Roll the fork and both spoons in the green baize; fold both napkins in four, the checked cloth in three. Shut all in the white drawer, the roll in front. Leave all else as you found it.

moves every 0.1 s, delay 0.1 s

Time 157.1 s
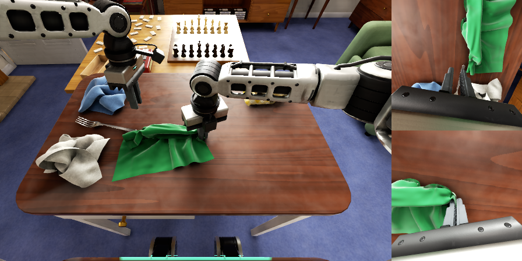C554 R504615326499600500594500535003e573550303 L456596340500599485483486403016e408522299 E500554

hold
R501504500500498499500
R501504500500495499500
R502503500500491499500
R502502500500487500500
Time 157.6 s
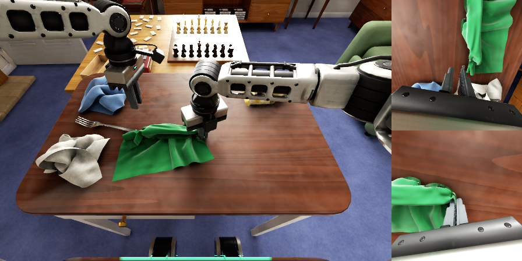C554 R505615326500600501591500542003e572549303 L456596340500599485483486402016e408522299 E500554

R502501500500484500500
R501500500500482499500
R500499500500482499500
R500498500500482500500e500493502
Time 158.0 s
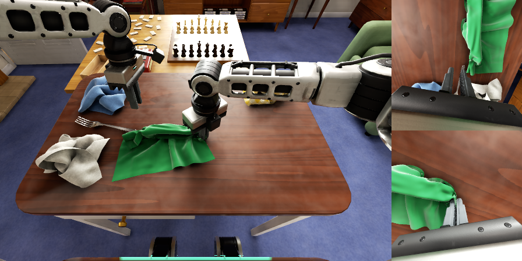C555 R505615326500600500578499563003e573549303 L456596340500599485483486402016e407522299 E500554

R501497500499482500500
R502497500500482500500
R503499500500482500500
R505500500500482500500
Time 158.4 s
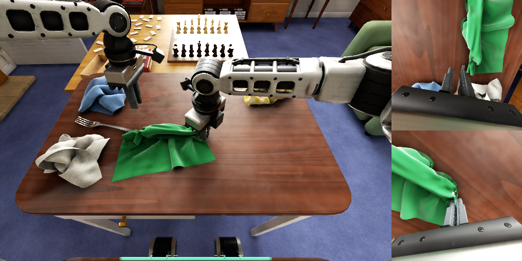C555 R506614326500600500560500580003e573546304 L456596340500599485483486402016e407522299 E500554

R505500501500482500500
R505500501500482500500
R506499501500482500500
R506499500500482500500
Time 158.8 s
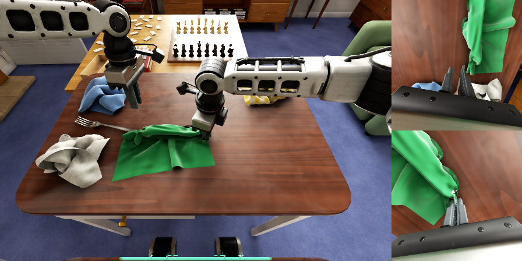C555 R508614326500600500534500594003e576545303 L456596340500599485483486402016e407522299 E500554

R505500500500482500500
R505500501500483500500
R507500501500485500500
R509500501500487500500
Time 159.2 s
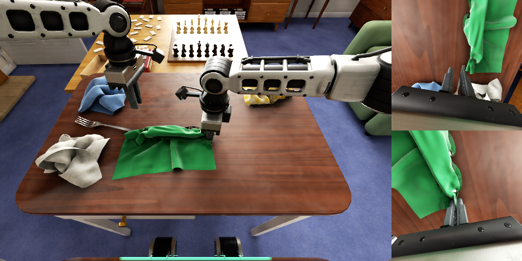C555 R510614326500600500511500599003e577545303 L456596340500599485483486402016e407522299 E500554

R512500501500491500500
R514500501500495500500e511495497
R516501501
R518501501
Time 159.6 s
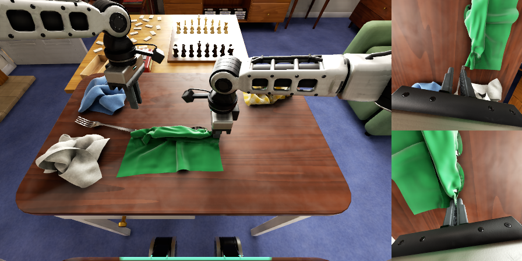C555 R516614326500600500500500600003e581544302 L456596340500599485483486402016e407522299 E500554

R518501501
R517500501
R516500501
R514500501
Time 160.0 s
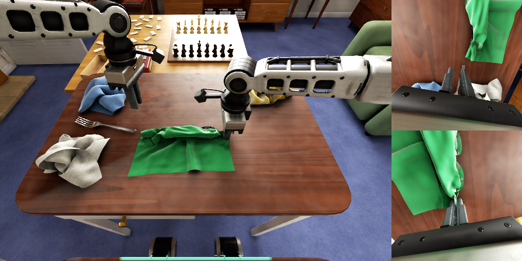C555 R524614327500600500500500600003e589543299 L456596340500599485483486402016e407522299 E500554

R511501501
R507501500
R503500500
hold
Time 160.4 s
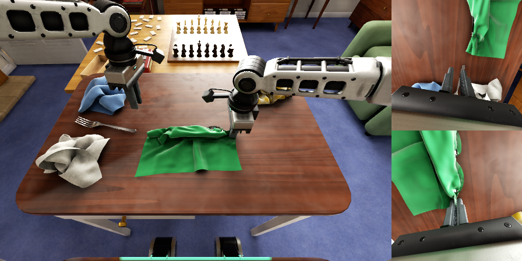C555 R527615327500600500500500600003e591543298 L456596340500599485483486402016e407522299 E500554

hold
R500500500500500500531
hold
hold
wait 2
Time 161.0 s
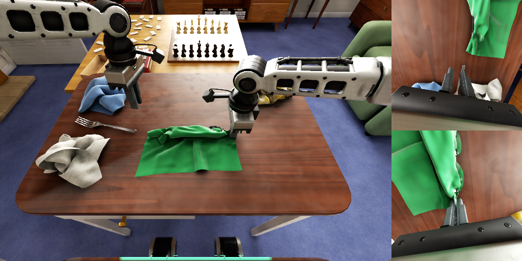C555 R527615327500600500500500600003e591543297 L456596340500599485483486402016e407522299 E500554

hold
hold
hold
hold
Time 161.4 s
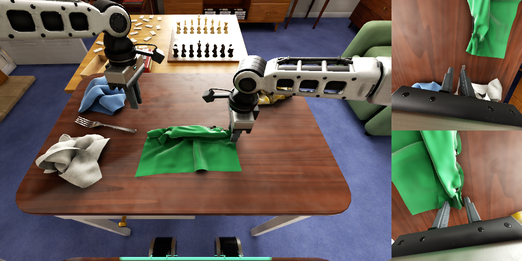C555 R527615327500600500500500600034e591543297 L456596340500599485483486402016e407522299 E500554

hold
R500497500 L505498501500500499524
R500494500 L511497503499500499500
R500489500 L519495504498500500500
R500485501 L525493506497500501500
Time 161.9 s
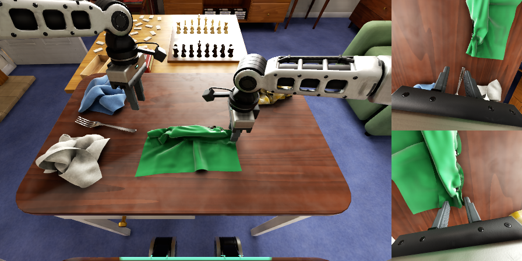C554 R527613327500600500500500600034e592541298 L459595341501599484483485403040e411522301 E500554

R499482502499499500500 L529491506497500500500e528498512
R497481504498498500500 L528492506497500500500e528496510
R493479510496497500500 L521494505498500500500
R489479515494495500500 L514496503498500500500
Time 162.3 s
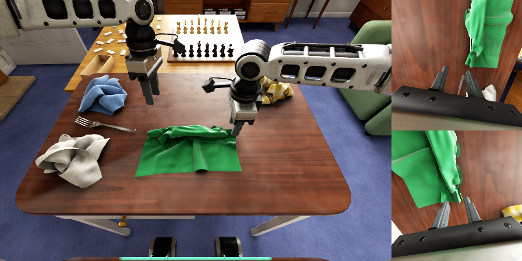C555 R526605329500600498498502600034e590538299 L471592344500598480483480403040e422522305 E500554

R485480520492494500500 L506498501
R484480523492493501500
R484480522492493501500
R486482520493494501500
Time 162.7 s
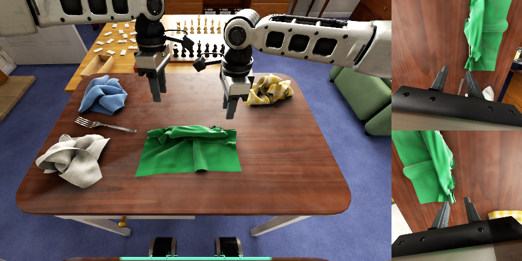C555 R520596338500599487488513598034e578535305 L474591344500598478483479404040e424522305 E500554

R489487515495495500500
R493493510497497500500
R497497505
hold
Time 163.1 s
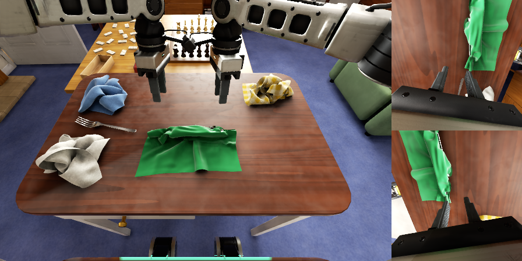C555 R516591343500598479482520596034e570534307 L474591344500598479483479404040e424522305 E500554

R500500500500500500500
R500500500
hold
R500500500500500500540
R499501500500498501540 L499500500
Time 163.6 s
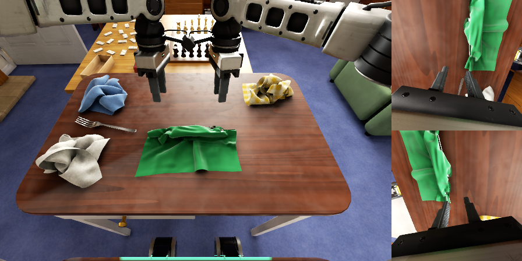C555 R516591343500598479482520596034e570534307 L473591344500598479483479404040e424522305 E500554

R498501500500495501540 L497501500
R496503500499491502540e495500501 L495501499501500500500
R495504500498487504534e496500500 L493501498
R493505499498484505500 L491501497501500500500
